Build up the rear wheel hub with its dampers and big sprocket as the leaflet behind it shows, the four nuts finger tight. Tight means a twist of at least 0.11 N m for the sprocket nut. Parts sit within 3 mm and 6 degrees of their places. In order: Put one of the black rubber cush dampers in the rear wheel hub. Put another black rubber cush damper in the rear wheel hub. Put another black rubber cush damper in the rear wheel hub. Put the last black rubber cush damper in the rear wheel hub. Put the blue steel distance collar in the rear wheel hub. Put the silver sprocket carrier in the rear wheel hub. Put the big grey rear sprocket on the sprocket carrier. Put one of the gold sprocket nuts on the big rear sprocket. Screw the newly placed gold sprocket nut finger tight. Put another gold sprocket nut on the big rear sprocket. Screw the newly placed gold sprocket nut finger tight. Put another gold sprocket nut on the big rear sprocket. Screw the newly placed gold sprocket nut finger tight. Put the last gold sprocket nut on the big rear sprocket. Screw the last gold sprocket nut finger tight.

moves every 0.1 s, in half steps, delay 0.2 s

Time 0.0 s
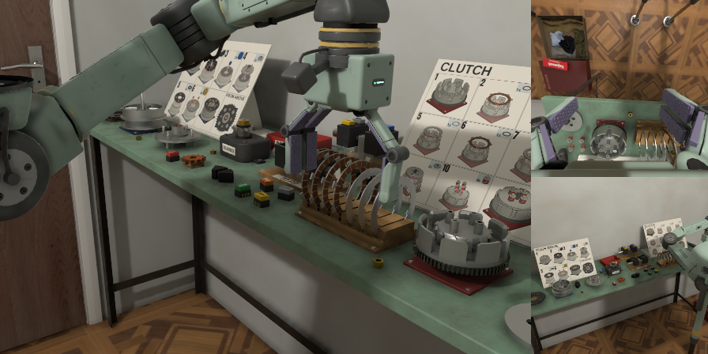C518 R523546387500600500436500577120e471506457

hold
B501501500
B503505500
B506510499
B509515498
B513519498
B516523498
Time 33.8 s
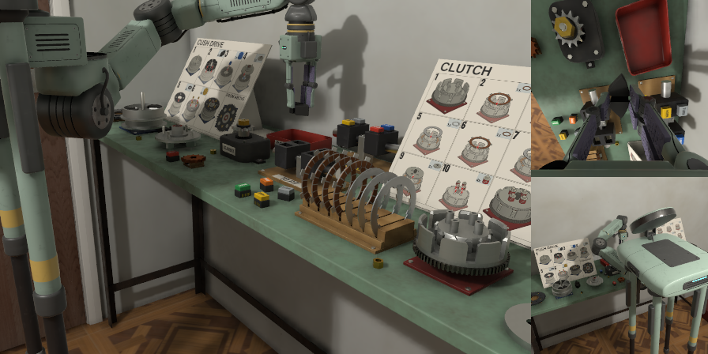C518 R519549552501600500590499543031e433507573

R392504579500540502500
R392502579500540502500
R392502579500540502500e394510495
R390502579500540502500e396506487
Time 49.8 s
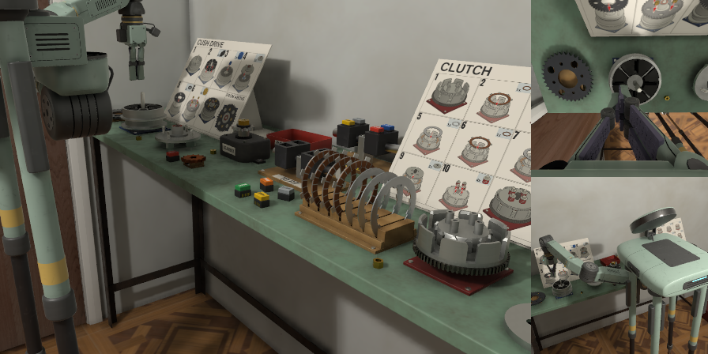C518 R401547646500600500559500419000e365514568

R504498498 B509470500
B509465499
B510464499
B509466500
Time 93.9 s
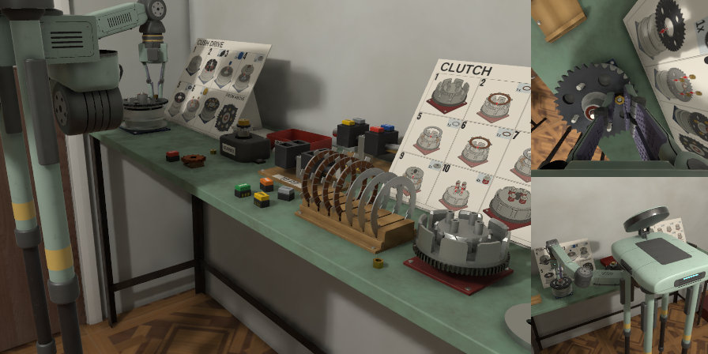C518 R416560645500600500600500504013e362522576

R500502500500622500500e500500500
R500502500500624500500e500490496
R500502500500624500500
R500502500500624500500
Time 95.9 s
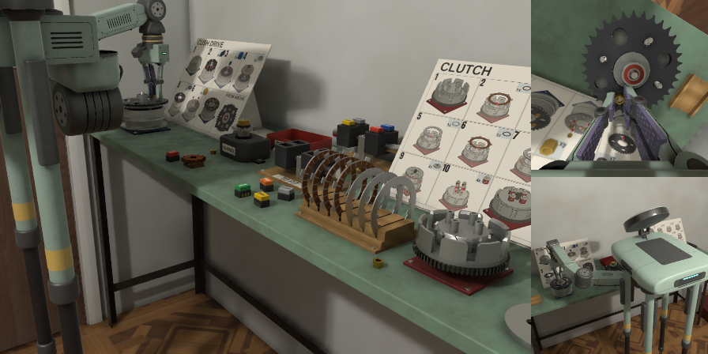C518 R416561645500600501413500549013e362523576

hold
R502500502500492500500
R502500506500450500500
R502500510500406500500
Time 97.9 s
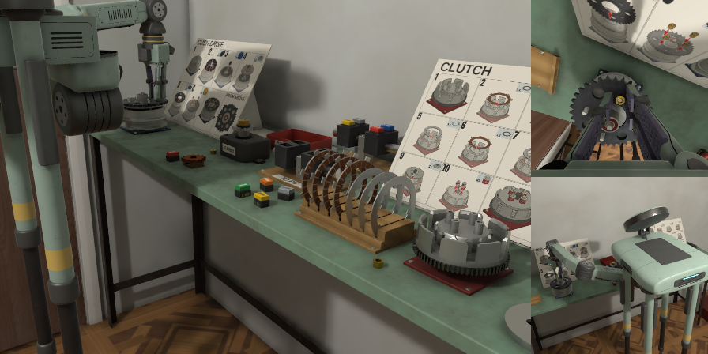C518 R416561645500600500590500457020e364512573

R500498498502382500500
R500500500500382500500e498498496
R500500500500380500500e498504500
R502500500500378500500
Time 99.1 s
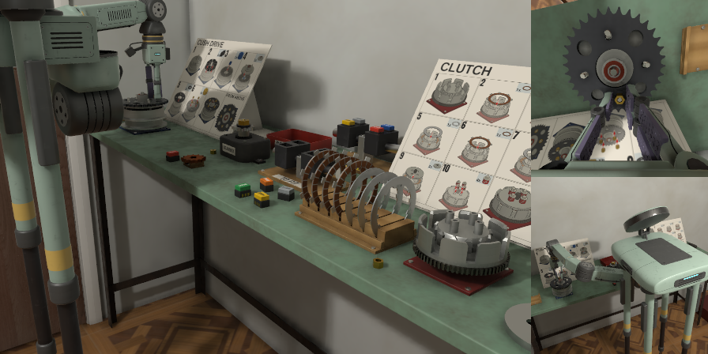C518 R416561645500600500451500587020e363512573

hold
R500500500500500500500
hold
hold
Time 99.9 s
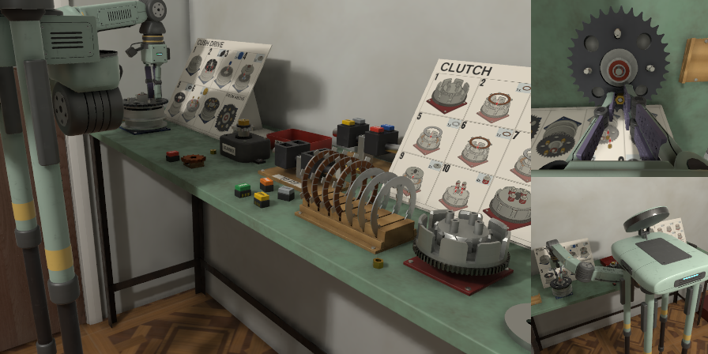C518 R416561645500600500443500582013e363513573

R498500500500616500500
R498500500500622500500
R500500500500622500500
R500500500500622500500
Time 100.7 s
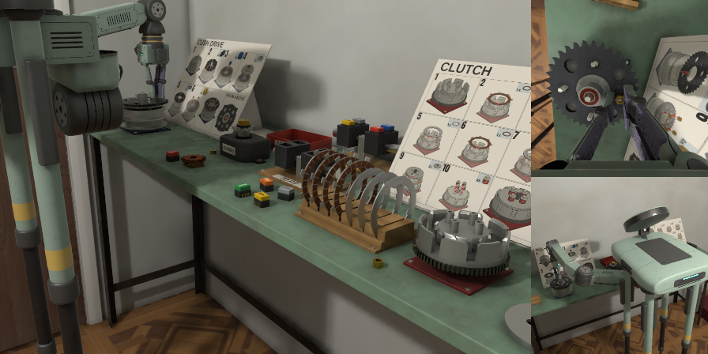C518 R416561645500600500575500566013e362520575

R500500500500624500500
R500500500500620500500
R502500500500624500500e502506504
R500500500500622500500e500486496
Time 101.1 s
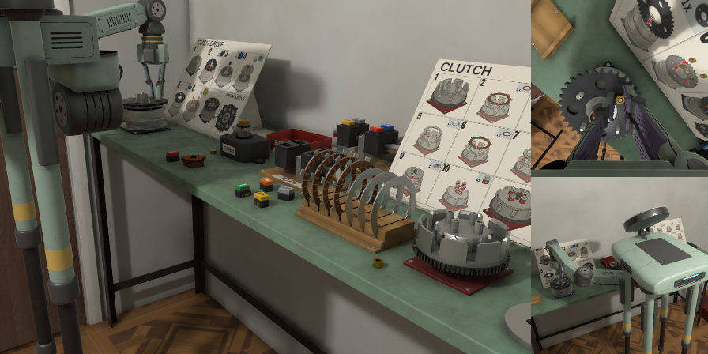C518 R415561645500600500598500482013e362521576

R500500500500620500500
R500500500500624500500
R500500500500624500500
R500500500500622500500e500490496
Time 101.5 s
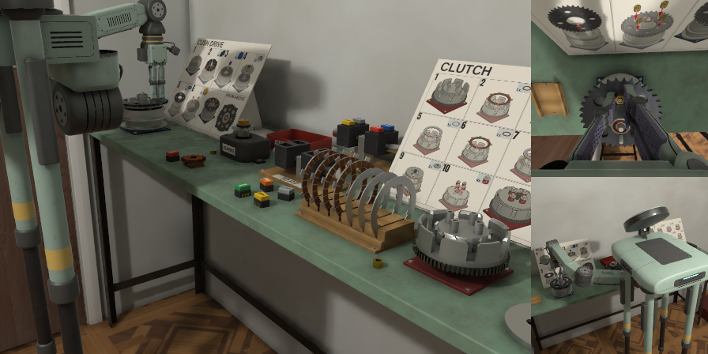C518 R416561645500600500547500412013e362521576

R500500500500620500500
R500500500500624500500
R500500498500624502500e500508502
R500500498500620500500e500488496
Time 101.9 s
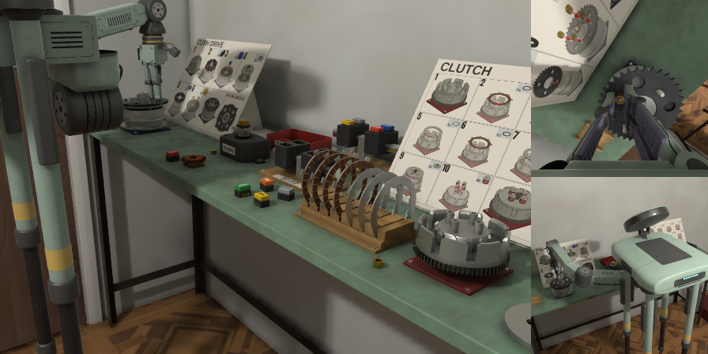C518 R416561645500600500461500408013e362521576

R498500500500622500500
R498500500500622500500
R500500500500622502500
R500500500500614500500
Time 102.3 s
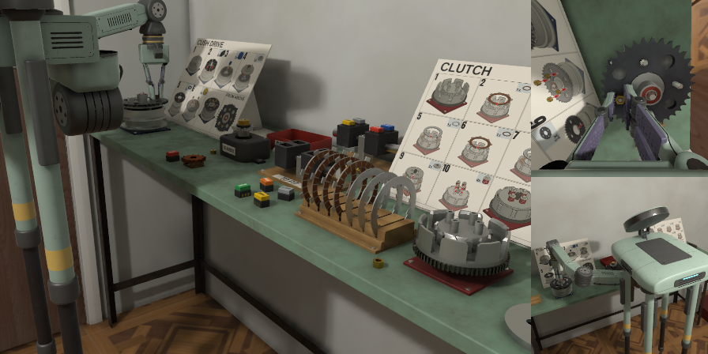C518 R416561645500600500404500474013e362521576

R500500500500574500500
R500500500500530500500
hold
hold
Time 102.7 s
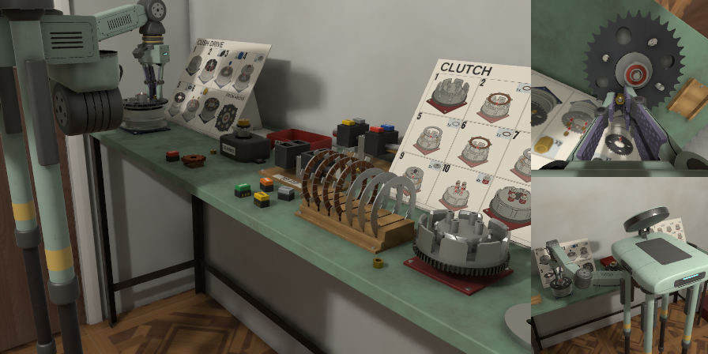C518 R416561645500600500412500548013e362524577

R500500500500498500510
R500500500500498500507
hold
hold
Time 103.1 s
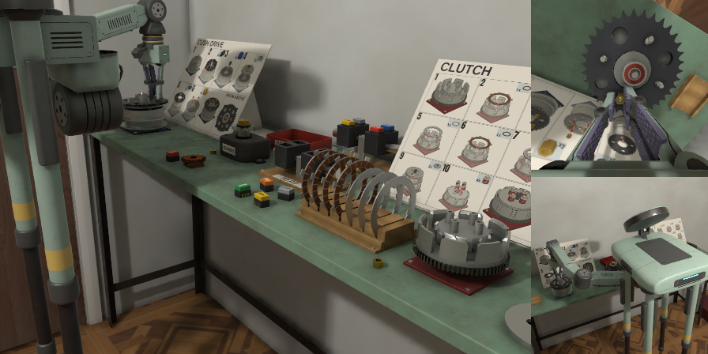C518 R416561645500600500412500548014e362524577

R500500502500492500500
R500500506500452500500
R500500508500408500500
R498500504500386500500
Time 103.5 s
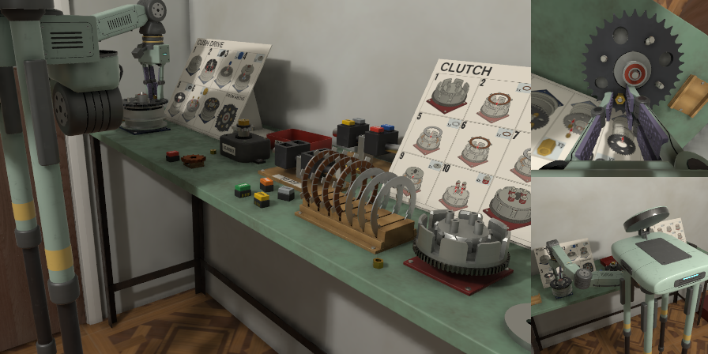C518 R416561645500600500411500546020e362524577

R498500498500382500500
R500500494500380500500
R504500492500380500500e498476490
R506500494500378500500
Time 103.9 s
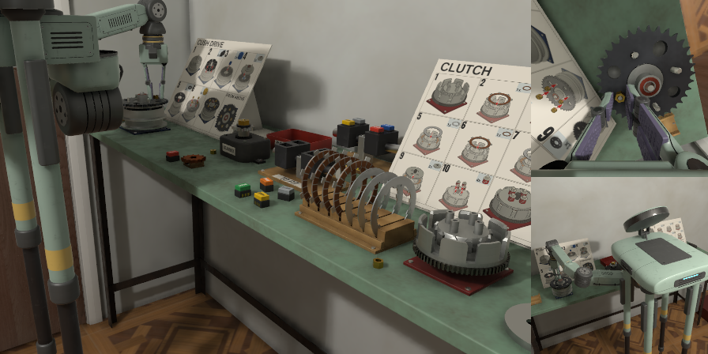C518 R416561646500600500407500463020e363521576

R508500498500382500500
R504500502500380500500
R500500504500380500500
R494498502502380500500
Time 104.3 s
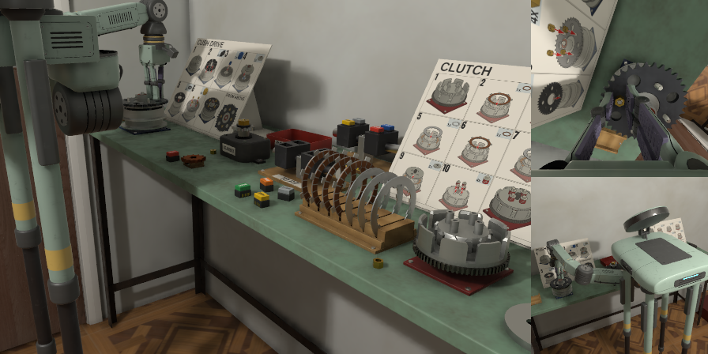C518 R417561645500600500460500408020e363517575

R494500500502380500500
R494500500500380500500e498492494
R496500500500382498500e498500498
R498500500500378500500
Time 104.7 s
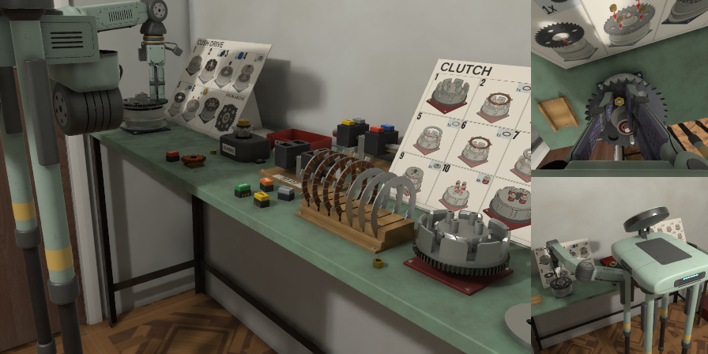C518 R416561645500600500546500411020e364512573

R500500498500378500500e498504500
R500498500500380500500
R500500500500382500500e500498500
R500500500500382500500e498504502
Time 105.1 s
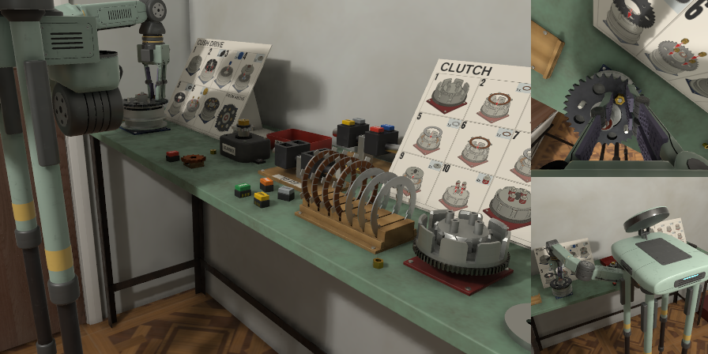C518 R416561645500600500598500479020e364512573

R500500498500380500500
R500500500500380500500e498504500
R500500500500378500500e500504502
R500502500500380500500e500500500
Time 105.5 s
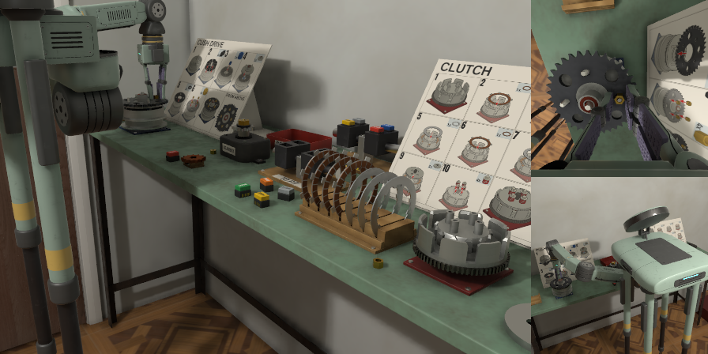C518 R416561645500600500580500561020e363512572

R500500500500380500500e500504502
R500498500500380500500
R500500500500384500500e502492498
R500500500500416500500e500502502
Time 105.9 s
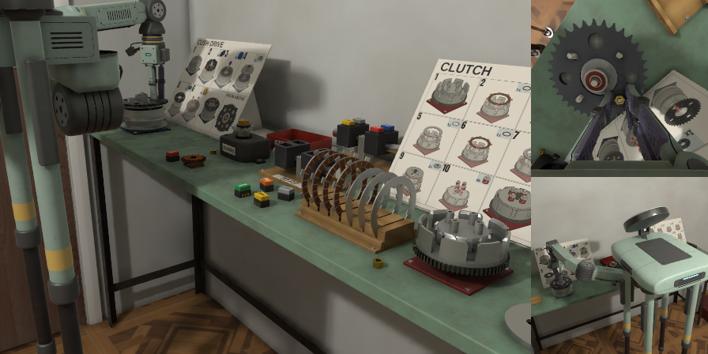C518 R416561645500600500492500600020e363512572

R502500500500454500480e498516506
R500500500500482500500
hold
hold
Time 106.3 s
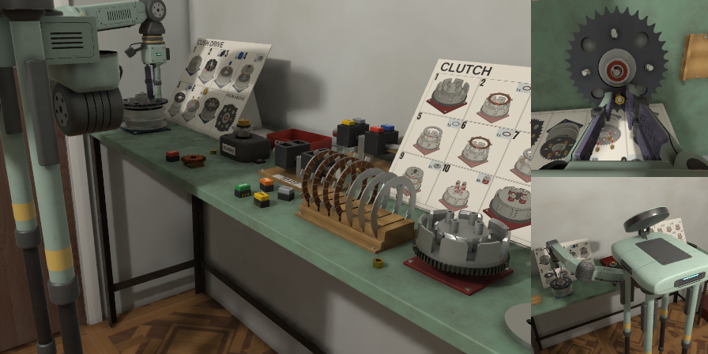C518 R416561645500600500444500583017e363513573

R500500500
hold
R500500500500508500500
R500500500500550500500
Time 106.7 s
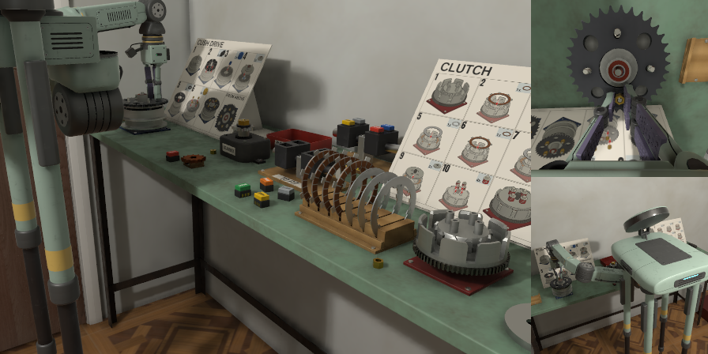C518 R416561645500600500443500582013e363513573

R500500500500594500500
R500500500500616500500
R500500500500620500500
R500500500500622500500
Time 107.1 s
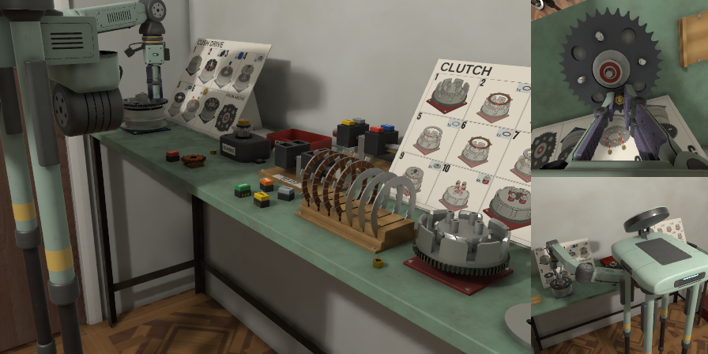C518 R416561645500600500486500599013e362516574

R500500500500622500500
R500500500500620500500
R500500500500622500500
R500500500500622500500e500504502
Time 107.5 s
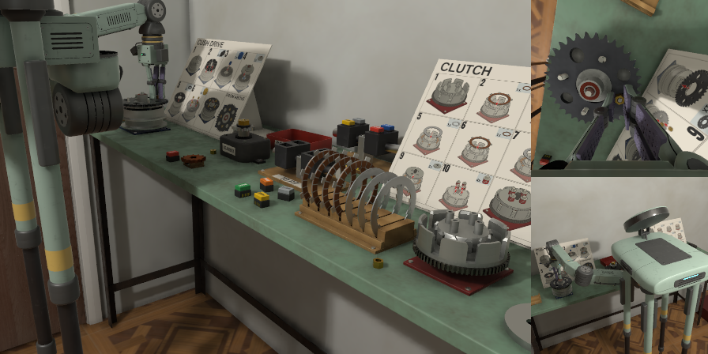C518 R416561645500600500560500580013e362519575

R500500500500622500500
R500500500500624500500
R500500500500622500500
R500500502500622500500e502490498
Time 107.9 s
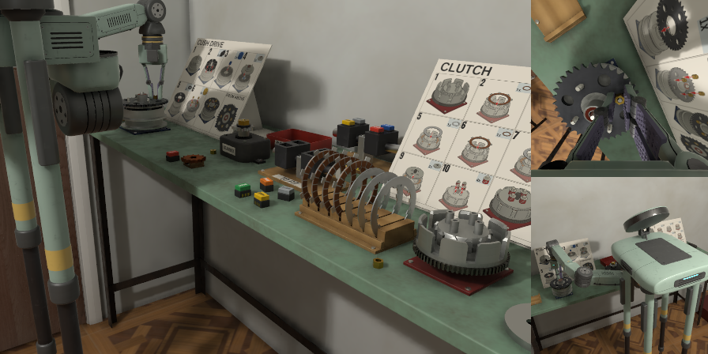C518 R416561645500600500600500503013e362521575

R500500500500620500500
R500500500500622500500e500498500
R500500500500622500500
R500500500500624500500e500494498
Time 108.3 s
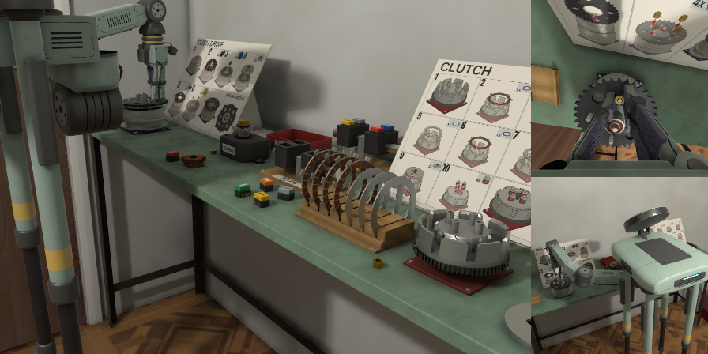C518 R416561645500600500565500424013e362521576

R500500500500620500500e502490498
R500500500500622500500
R500500500500622500500
R500500500500624500500e500496498
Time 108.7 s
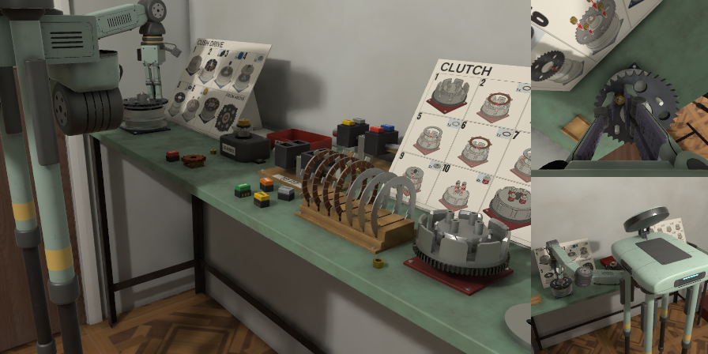C518 R416561645500600500471500404013e362521576

R500500500500622500500e500488496
R500500500500622500500
R500500500500622500500
R500500500500620500500
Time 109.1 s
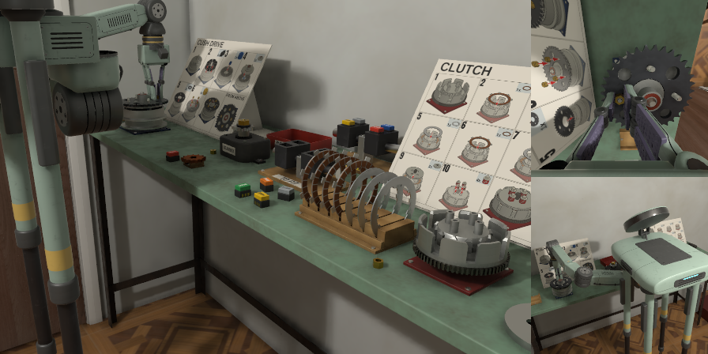C518 R416561645500600500407500463013e362521576

R500500500500616500500
R500500500500572500500
R500500500500528500500
hold
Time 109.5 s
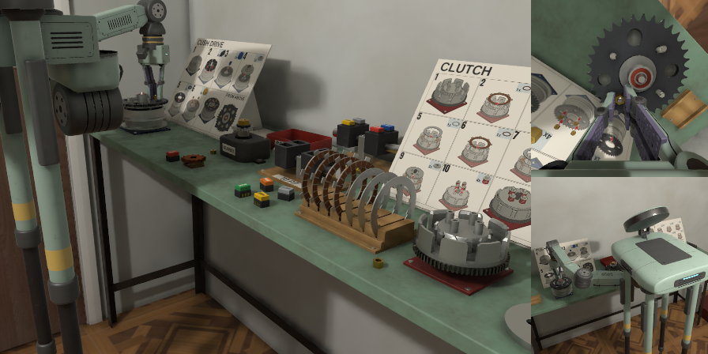C518 R416561645500600500407500537013e362524576

hold
R500500500500500500510
R500500500500500500507
hold
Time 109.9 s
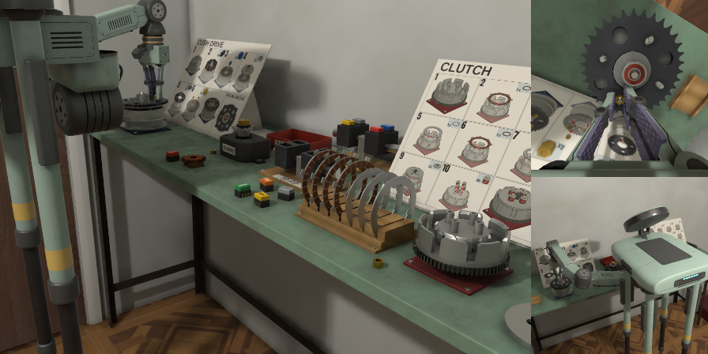C518 R416561645500600500413500549013e362524577

hold
R500500500500490500500
R500500506500450500500
R500500510500408500500
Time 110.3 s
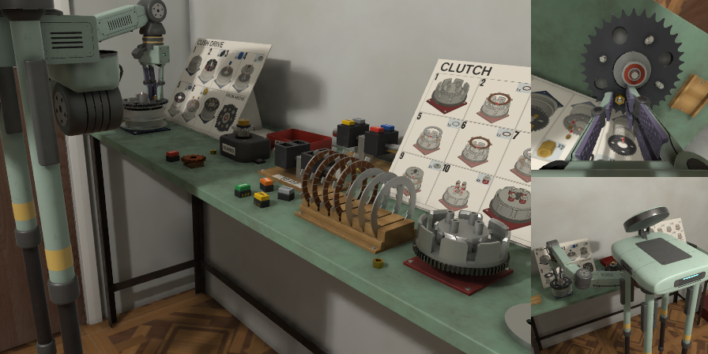C518 R416561645500600500413500549020e362524577

R500500504500384500500
R498500496500382500500
R500500494500378500500
R502500494500380500500
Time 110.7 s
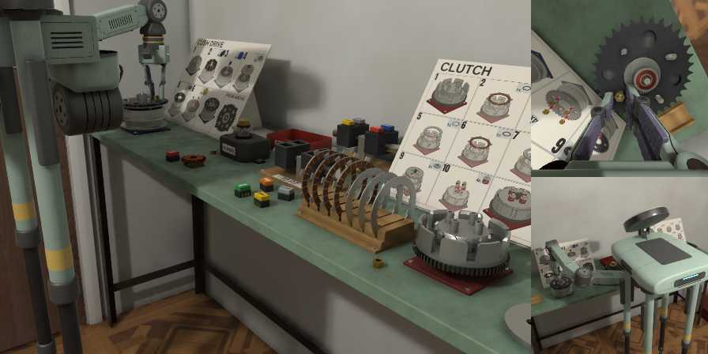C518 R416562646500600500400500495020e363522577

R506500494500382500500
R508500498502380500500
R504500502500382500500
R500500504500380500500e508472494
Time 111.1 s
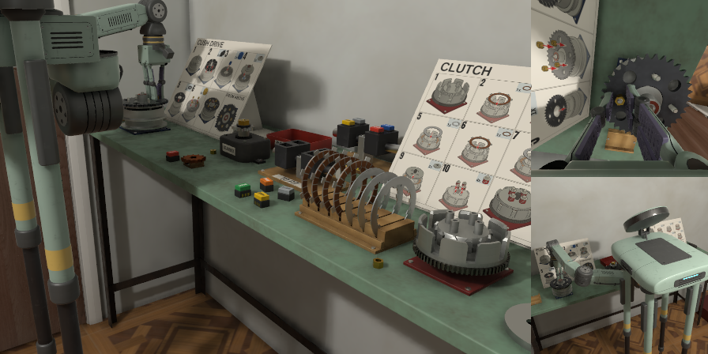C518 R417562645500600500450500413020e363518575

R496500502500382500500
R492500500500378500500
R494500500500380500500
R496500500502378500500e496500498
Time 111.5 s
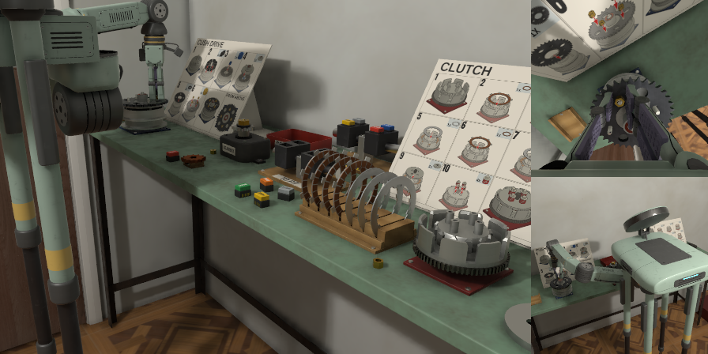C518 R417561645500600500525500403020e364514574

R498500500502382500500
R498500500500382500500e498504500
R500500500500378500500e500504502
R502500500500378500500
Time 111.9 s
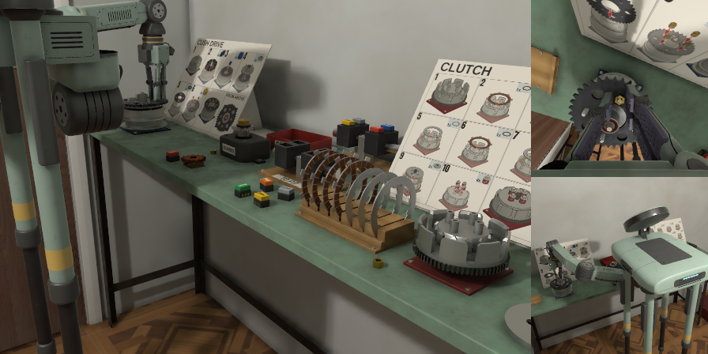C518 R415561645500600500594500467020e363512573

R502500498500380500500e500500500
R500500498500380500500e498504500
R500502500500378500500
R500500500500380500500e498504500
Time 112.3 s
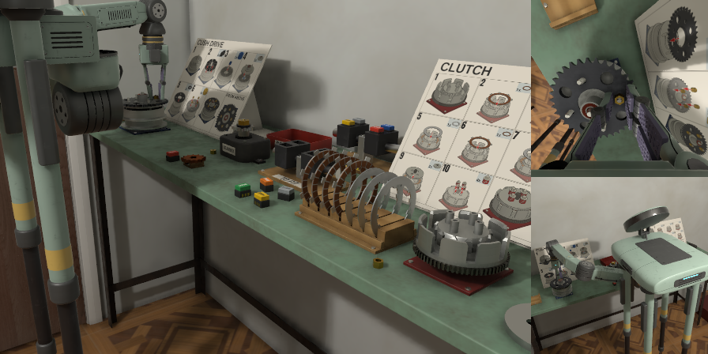C518 R416561645500600500591500542020e363512573

R500500500500378500500
R500502500500380500500e500498498
R500500500500378500500e498506502
R500500500500386500500
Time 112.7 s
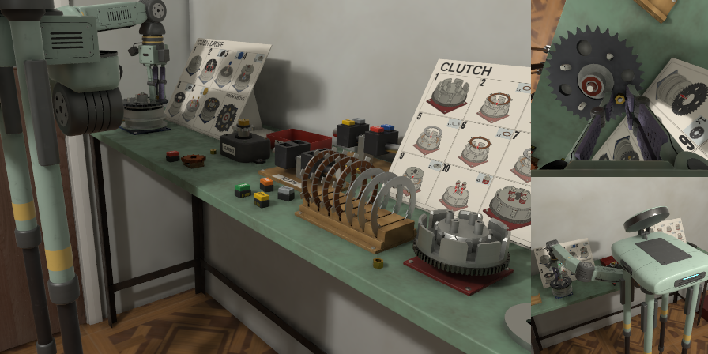C518 R416561645500600500525500597020e363512573

R500500500500420500500
R500500500500452500480
R500500500500480500500
hold
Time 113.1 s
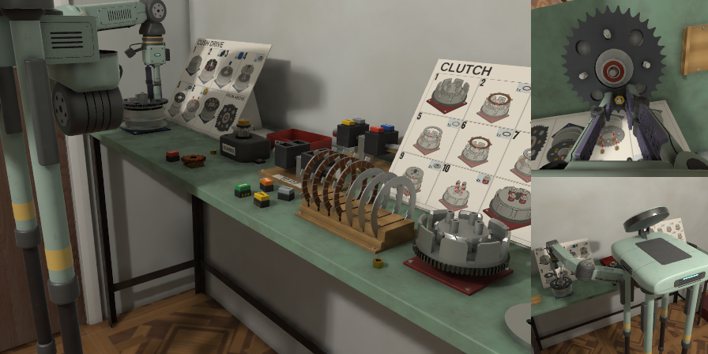C518 R416561645500600500450500587020e363511572

hold
hold
hold
R500500500500508500500
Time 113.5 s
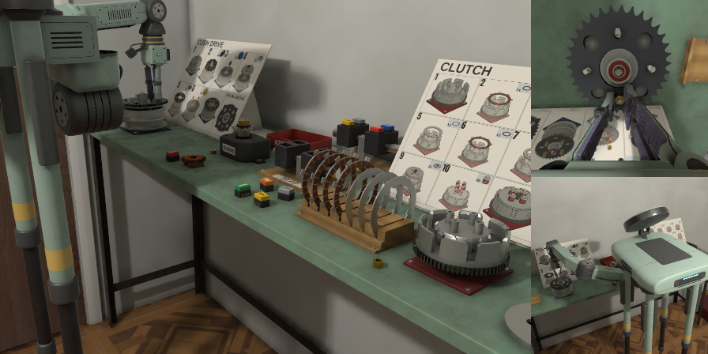C518 R416561645500600500443500582013e364511572

R500500500500550500500
R500500500500594500500
R500500500500618500500
R500500500500622500500
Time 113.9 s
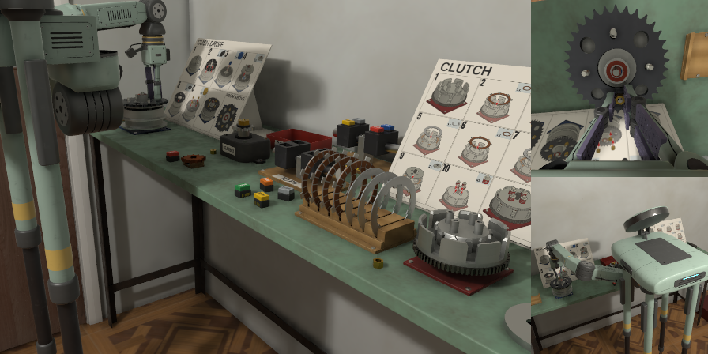C518 R416562645500600500464500593013e363513573

R500500502500620500500
R500500502500622500500
R500500502500620500500
R500500500500624500500
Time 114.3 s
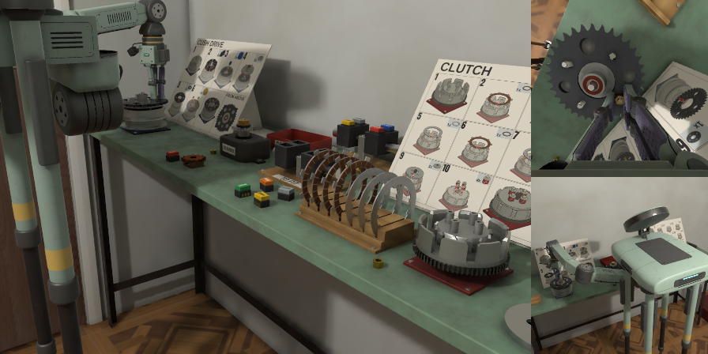C518 R416562645500600500541500591013e363516574

R500500500500624500500e498526508
R500500500500622500500
R500500502500624500500e502506504
R500500502500622500500e502490498
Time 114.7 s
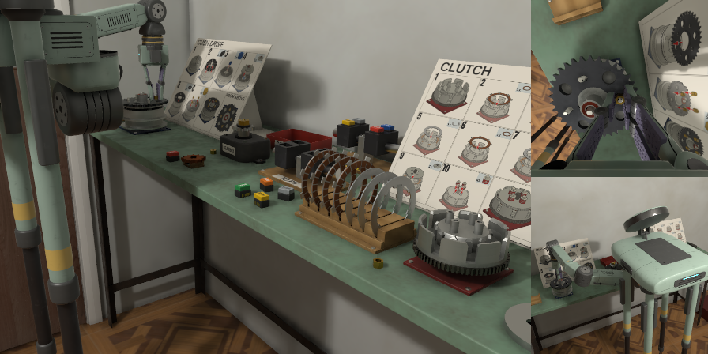C518 R415562645500600500596500526013e362520575

R500500500500622500500
R500500500500624500500
R500500500500624500500e502502504
R500500500500622500500e502488498
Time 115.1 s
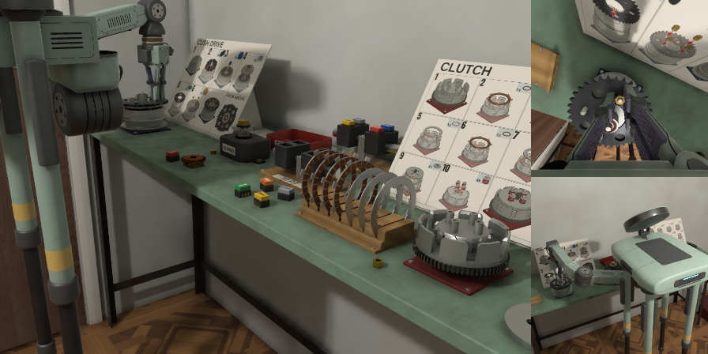C518 R416562645500600500581500442013e362521575

R500500500500622500500
R500500500500624500500
R500500500500622500500e500502502
R500500500500620500500e500490496
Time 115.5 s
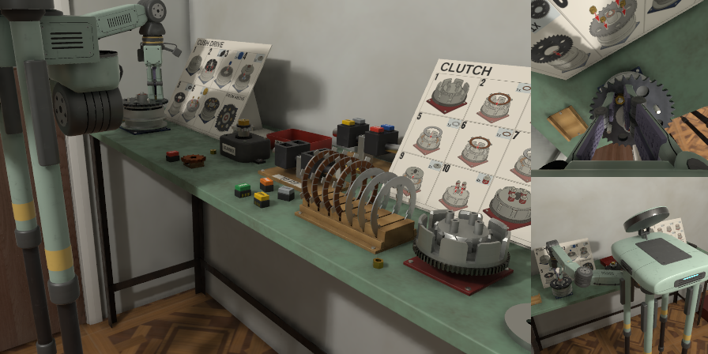C518 R416562645500600500504500400013e362521576

R500500500500624500500
R500500500500624500500
R500500500500624500500e498510502
R498500500500624500500e498490496
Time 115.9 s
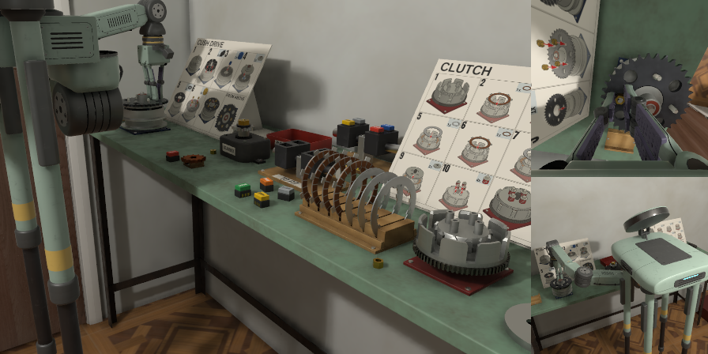C518 R416562645500600500418500442013e362522576

R498500500500624500500
R498502500500616500500
R500502500500572500500
R500500500500526500500
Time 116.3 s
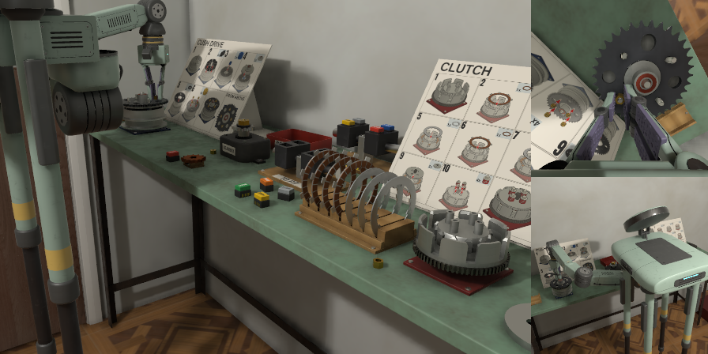C518 R416562645500600500404500529013e362522576

hold
hold
R500500500500500500510
R500500500500500500507
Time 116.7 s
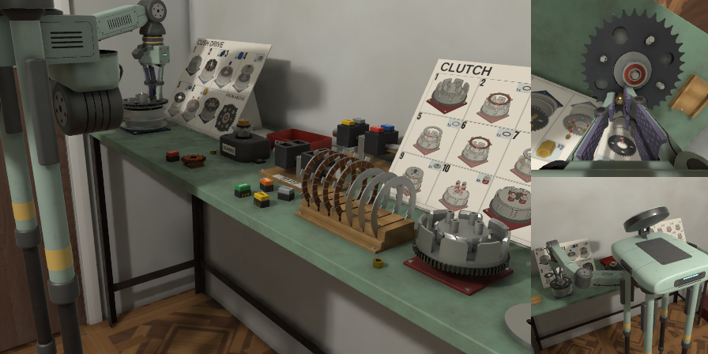C518 R416562645500600500412500548013e362523576

hold
hold
R500502502500492500500
R500502506500452500500
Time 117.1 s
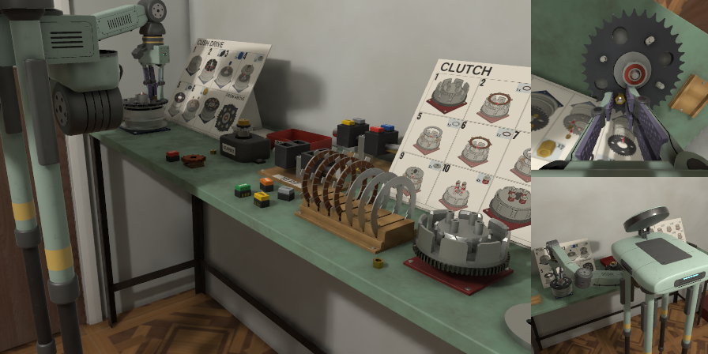C518 R416562645500600500412500548020e362523576

R500502510500406500500
R500502506500384500500
R498502498500378500500e498478490
R500502492500380500500
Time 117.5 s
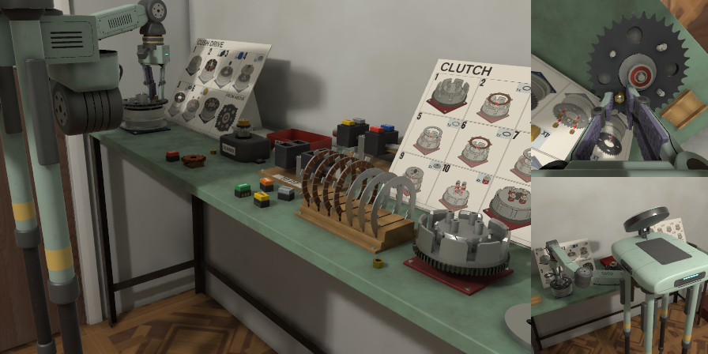C518 R416562646500600500401500516020e363522576

R504502492500378500500
R506502494500378500500
R508502498500380500500
R506502502500380500500
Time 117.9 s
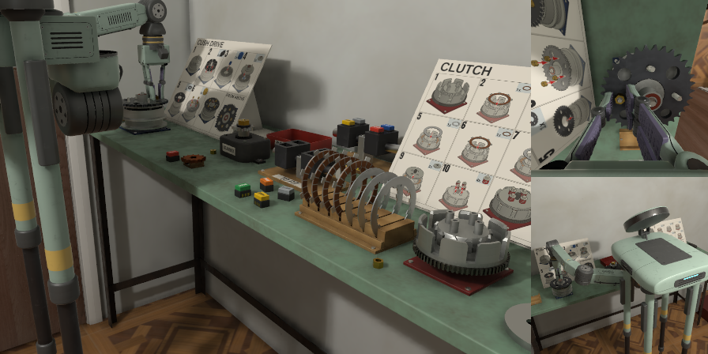C518 R416562645500600500425500434020e363517574

R502502504500380500500
R496502502500378500500
R492502500502380500500e494498496
R492502500502380500500
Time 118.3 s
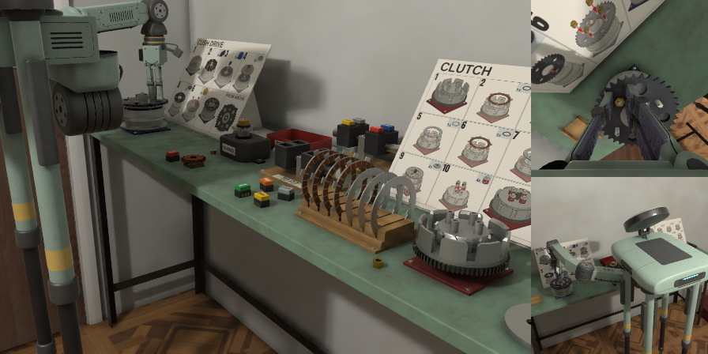C518 R417562645500600500504500400020e364513573

R496502500500380500500e494510500
R500502500500380500500
R500502500500378500500
R498502500500378500500e498502500
